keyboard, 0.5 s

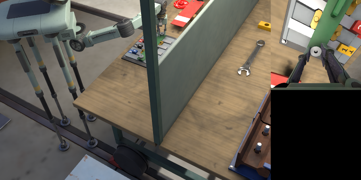R 56 1449 1936, 0 100 0, -99 0 15, 29. Base. Camera 1507, -7 73 68, 100 10 0

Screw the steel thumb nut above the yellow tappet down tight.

> q4 z10
